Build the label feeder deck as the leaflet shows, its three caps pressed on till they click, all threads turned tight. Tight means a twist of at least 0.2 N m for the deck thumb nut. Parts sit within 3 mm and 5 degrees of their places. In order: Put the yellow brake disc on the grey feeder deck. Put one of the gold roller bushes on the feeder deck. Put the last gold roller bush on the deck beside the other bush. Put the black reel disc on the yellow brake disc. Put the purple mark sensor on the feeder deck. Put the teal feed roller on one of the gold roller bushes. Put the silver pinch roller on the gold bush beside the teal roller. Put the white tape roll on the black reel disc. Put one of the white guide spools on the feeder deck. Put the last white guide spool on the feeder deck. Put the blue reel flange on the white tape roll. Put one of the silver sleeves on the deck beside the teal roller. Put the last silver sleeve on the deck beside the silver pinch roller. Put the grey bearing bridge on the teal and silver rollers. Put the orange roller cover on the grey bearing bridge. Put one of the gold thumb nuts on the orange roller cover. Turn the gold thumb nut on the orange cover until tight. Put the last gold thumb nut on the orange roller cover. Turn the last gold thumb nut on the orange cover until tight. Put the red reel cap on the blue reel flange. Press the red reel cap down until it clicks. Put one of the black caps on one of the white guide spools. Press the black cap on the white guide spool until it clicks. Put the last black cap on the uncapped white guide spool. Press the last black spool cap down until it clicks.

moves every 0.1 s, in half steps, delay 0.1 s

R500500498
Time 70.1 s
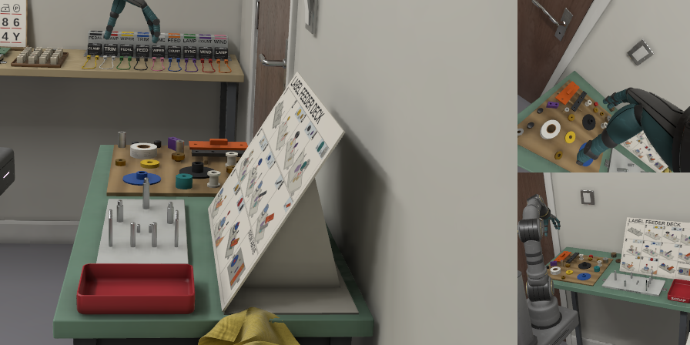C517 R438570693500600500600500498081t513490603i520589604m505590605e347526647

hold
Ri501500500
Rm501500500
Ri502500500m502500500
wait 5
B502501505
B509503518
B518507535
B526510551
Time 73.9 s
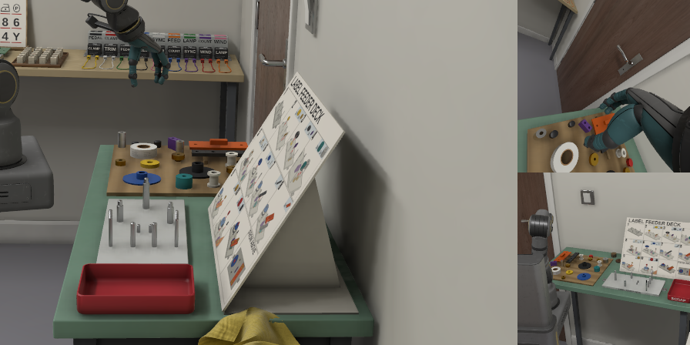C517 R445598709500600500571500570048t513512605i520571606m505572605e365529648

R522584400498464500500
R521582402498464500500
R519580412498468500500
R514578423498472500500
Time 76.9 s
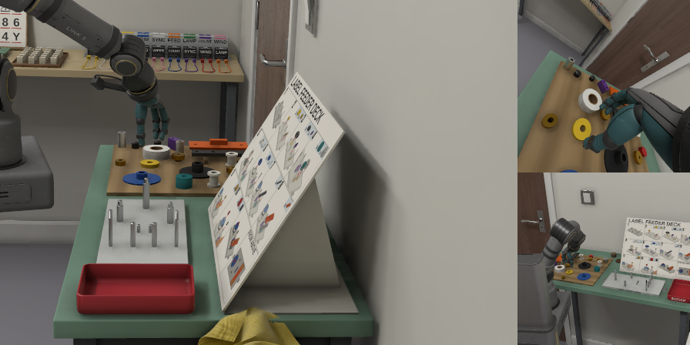C517 R450620681500600500542500591054t513506605i520573606m505573605e378537631

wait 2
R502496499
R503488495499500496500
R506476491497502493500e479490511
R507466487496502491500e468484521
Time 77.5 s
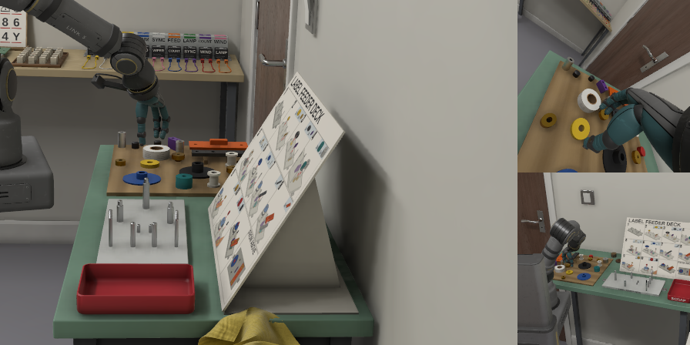C517 R451619681501600500542500591054t513506605i520573606m505573605e378537631

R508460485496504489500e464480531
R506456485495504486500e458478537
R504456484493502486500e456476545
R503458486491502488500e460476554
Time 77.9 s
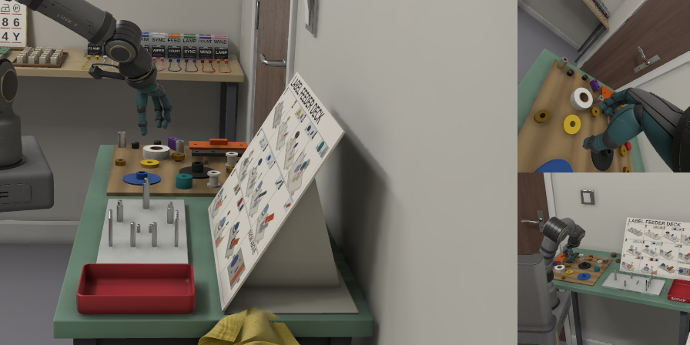C517 R452612678508600497544499590054t513506605i520573606m505573605e372534635

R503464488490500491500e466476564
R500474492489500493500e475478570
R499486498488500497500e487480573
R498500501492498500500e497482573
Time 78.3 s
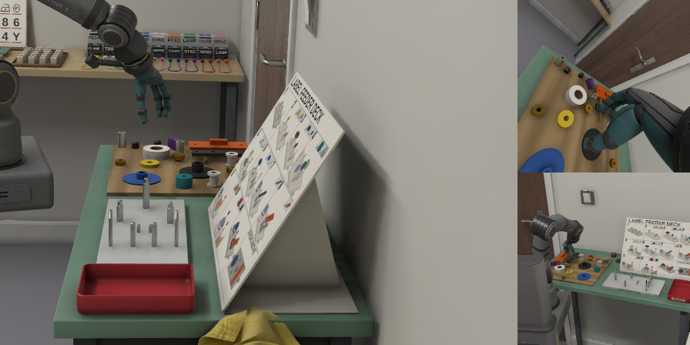C517 R452606676514599491544502590054t513506605i520573606m505573605e366530645

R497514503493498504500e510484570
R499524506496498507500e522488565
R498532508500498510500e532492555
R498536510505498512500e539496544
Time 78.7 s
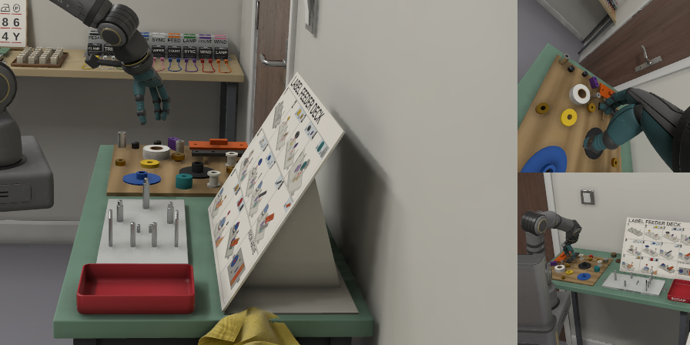C517 R451609677512598487543507590054t513506605i520573606m505573605e366527657

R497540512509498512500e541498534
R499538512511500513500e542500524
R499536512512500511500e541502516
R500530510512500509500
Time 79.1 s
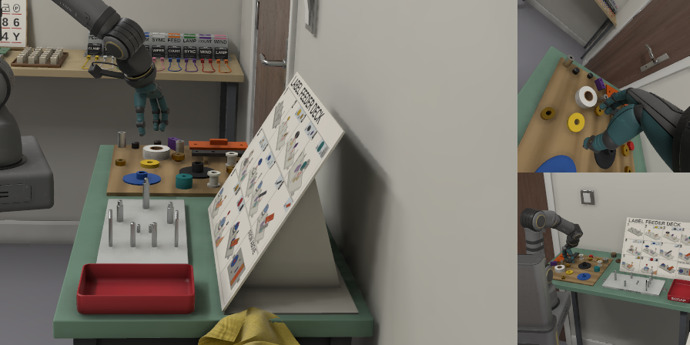C517 R451615679505600492542506591054t513506605i520573606m505573605e373526663

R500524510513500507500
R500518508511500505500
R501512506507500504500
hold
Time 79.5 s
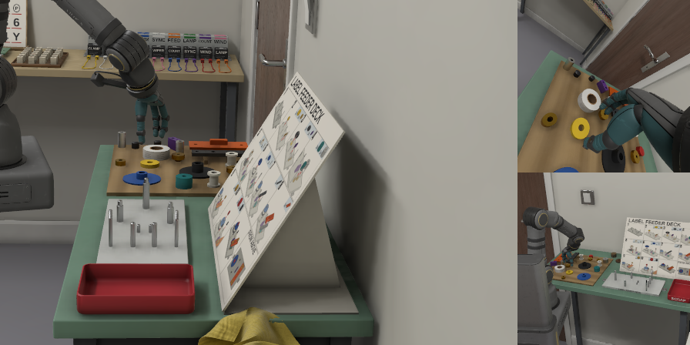C517 R450619681501600499542501591054t513506605i520573606m505573605e378527664

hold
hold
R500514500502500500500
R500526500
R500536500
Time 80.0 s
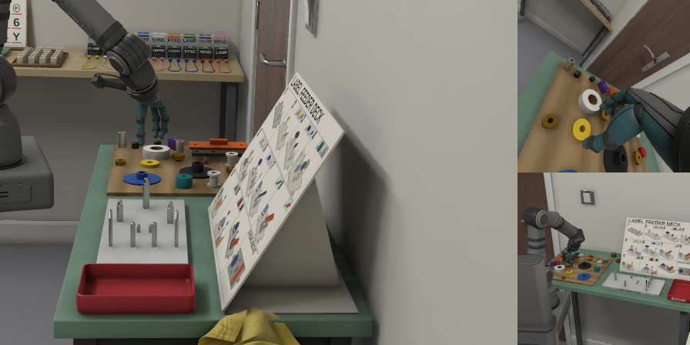C517 R450620682500600500541500591054t513506605i520573606m505573605e380527664

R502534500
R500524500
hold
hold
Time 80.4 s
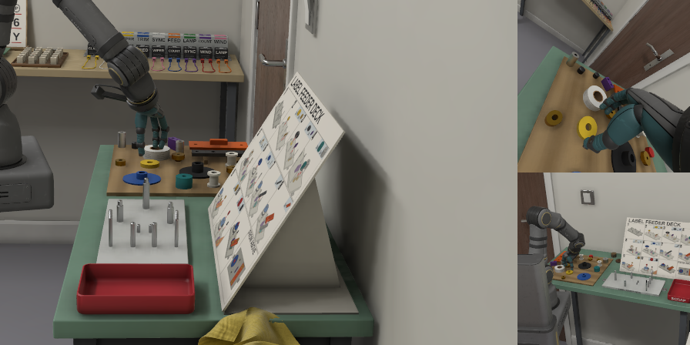C517 R450626682500600500541500591054t513506605i520573606m505573605e384528664

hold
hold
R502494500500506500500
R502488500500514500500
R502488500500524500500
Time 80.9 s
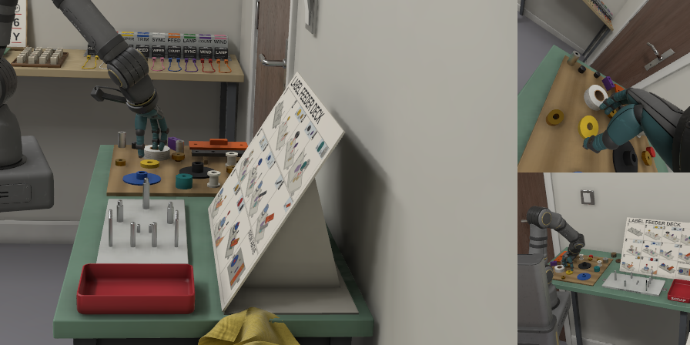C517 R450626682500600500542500591054t513506605i520573606m505573605e384528664

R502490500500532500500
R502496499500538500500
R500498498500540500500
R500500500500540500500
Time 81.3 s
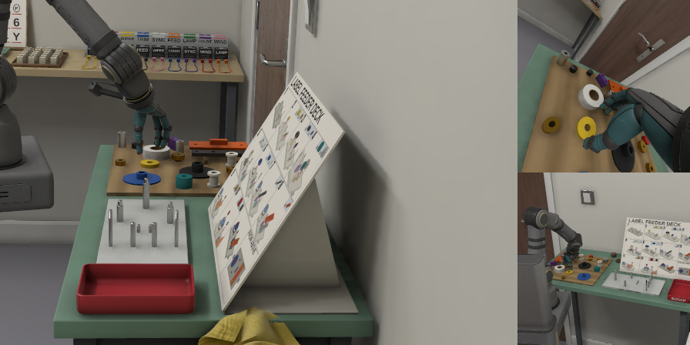C517 R450624682500600500556500583054t513506605i520573606m505573605e379527664

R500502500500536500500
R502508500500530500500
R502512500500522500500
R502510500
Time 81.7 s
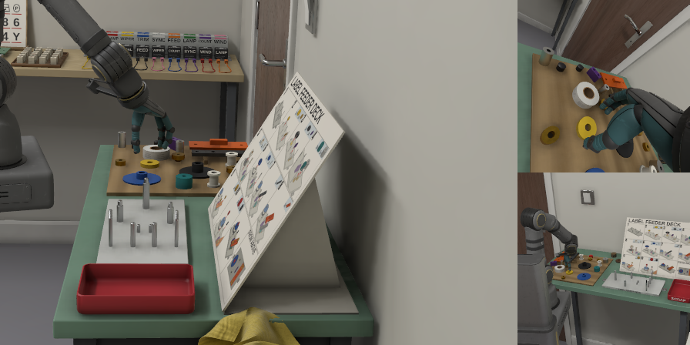C517 R450625682500600500573500569054t513506605i520573606m505573605e375526665

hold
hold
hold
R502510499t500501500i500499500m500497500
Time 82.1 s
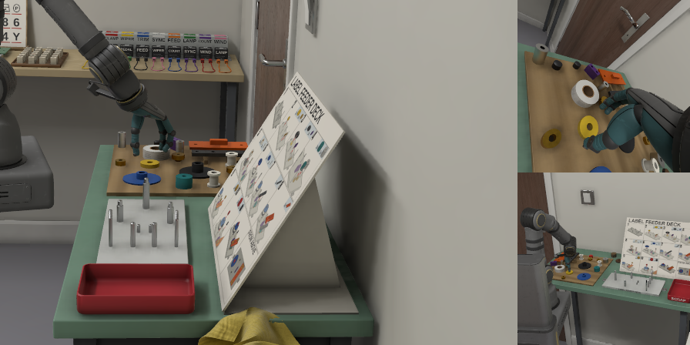C517 R450626682500600500576500565054t513506605i520573606m505573605e375526665

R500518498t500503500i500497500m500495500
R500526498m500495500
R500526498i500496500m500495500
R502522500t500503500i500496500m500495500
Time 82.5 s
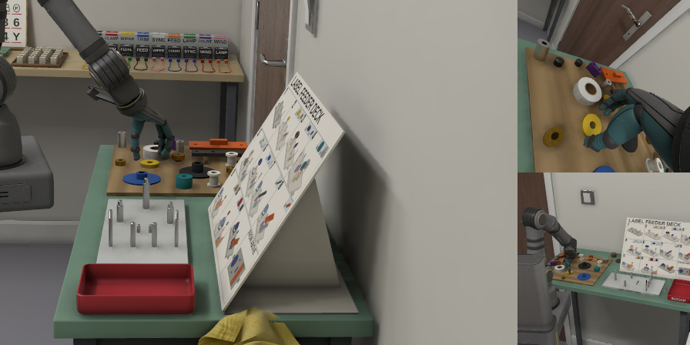C517 R450629682500600500576500565049t513508605i520570606m505568605e377526665

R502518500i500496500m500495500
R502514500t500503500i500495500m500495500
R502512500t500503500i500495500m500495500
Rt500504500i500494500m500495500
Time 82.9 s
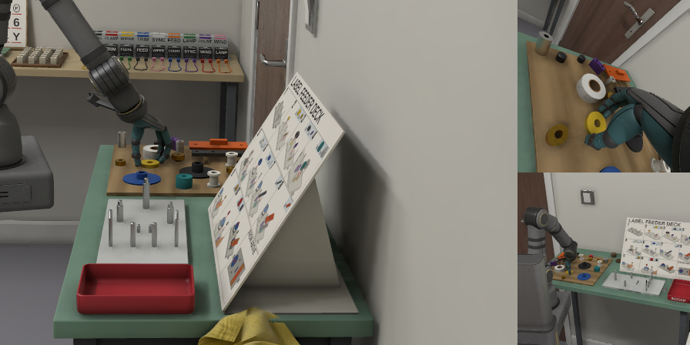C517 R450632682500600500576500565040t513511605i520565606m505562605e380527665

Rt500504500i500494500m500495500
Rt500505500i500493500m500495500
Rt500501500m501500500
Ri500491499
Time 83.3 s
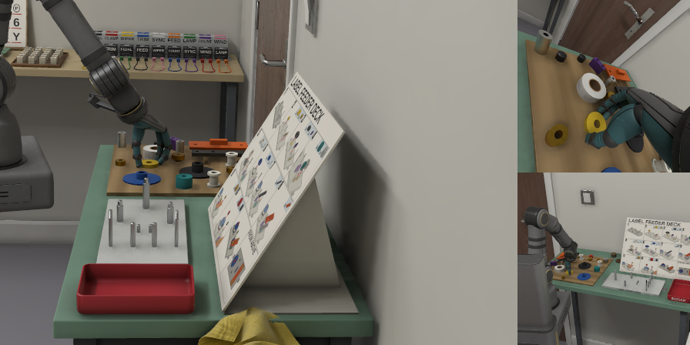C517 R450632682500600500576500565036t513512605i520562606m505558606e381527665

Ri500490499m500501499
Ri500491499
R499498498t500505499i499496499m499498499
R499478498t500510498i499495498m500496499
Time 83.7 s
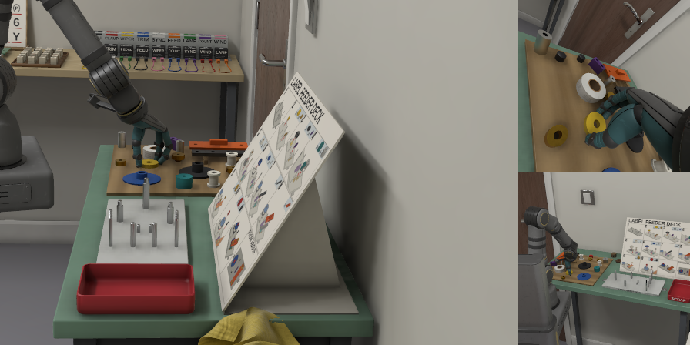C517 R451632682500600501576499565035t513511605i521558606m506559605e381527665

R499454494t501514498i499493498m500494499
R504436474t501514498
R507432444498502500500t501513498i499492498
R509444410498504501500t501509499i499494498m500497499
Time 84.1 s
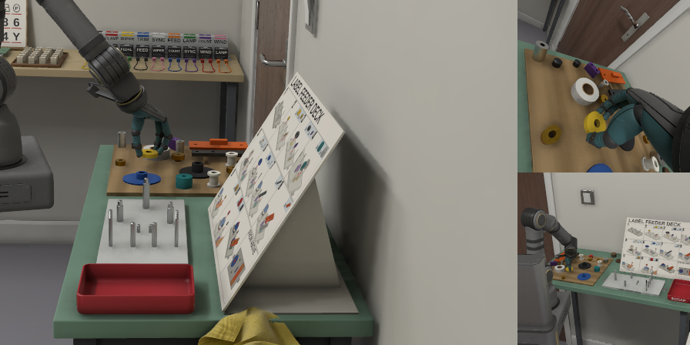C517 R450627681500600500576499565032t513514605i521558606m505558605e375526664

R509458383500504502500
R511470367500504502500
R513478357500506500500i499494499
R514480355500506500500t501510499m500496499
